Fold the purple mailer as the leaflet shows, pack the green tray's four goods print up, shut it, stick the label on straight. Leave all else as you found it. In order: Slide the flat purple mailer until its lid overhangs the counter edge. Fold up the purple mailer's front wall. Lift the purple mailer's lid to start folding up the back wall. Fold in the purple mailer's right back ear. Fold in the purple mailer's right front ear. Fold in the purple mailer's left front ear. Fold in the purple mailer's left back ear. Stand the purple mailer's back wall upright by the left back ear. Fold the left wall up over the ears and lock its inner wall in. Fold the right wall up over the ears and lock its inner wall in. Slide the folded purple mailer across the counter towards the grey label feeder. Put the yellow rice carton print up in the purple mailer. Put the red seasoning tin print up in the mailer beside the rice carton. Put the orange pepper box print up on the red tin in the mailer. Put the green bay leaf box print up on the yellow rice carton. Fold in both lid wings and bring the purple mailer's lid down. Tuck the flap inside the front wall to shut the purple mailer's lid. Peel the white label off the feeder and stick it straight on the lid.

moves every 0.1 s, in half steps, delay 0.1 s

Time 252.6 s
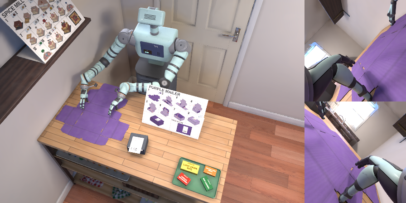C552 R363886541494593464485464408081t512490603i518589604m503590605e391874645 L419884522475586456542550575081t513511603i518411604m503410605e515856565

R545504551514500497500 L543500550511500495500
R544504552514502497500 L544502548512500492500
R543504550514502497500 L543502550512502492500
R544504549514500497500 L544502549513502494500
R545504551514498497500 L544502549513500494500e524528517
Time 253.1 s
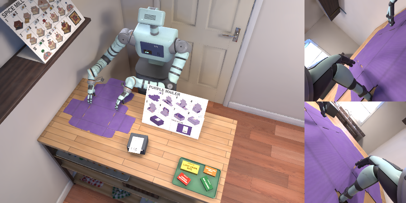C552 R374888556496597477483477404081t512490603i518589604m503590605e391877655 L430885536479591464546542579081t513510603i518411604m503410605e525866567

R544504549514494497500 L543502550512500492500e520526519
R541502547513488498500 L539502548510500493500e516528523
R534502537508486498500t502499499 L530502539508500494500e511524522
R524500526504488498500 L520500531507500496500e503516516
R513498513 L511498517
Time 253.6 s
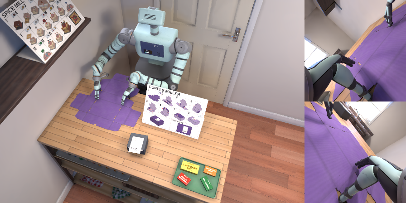C552 R386889569498599489491488401081t512489603i518589604m503590605e391876665 L441887549485595474548530582081t513510603i518411604m503410605e531874572

hold
R503498501t501499499
Rt501497498
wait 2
R497496504t499501502 L499498503 B500501501
R490496507500502500500t499502502 L490498503500502500500 B498502504
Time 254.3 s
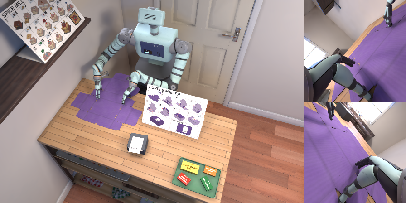C552 R387890570499599489493489401081t514486600i518589604m503590605e391876666 L442887551485596475548529583081t513510603i518411604m503410605e531875573

R483496511500504500500t499502502 L480496505 B497504508
R477498516500504500500t499504502e504500512 L472496507500504500500 B495505512
R469498520498506501500e503500514 L466496508500506500500 B494507515
R462498523498508501500t499505502e499498521 L460496509498508501500 B493508517
R459500525500508500500t499505502e497496521 L453498510500508500500 B492509519
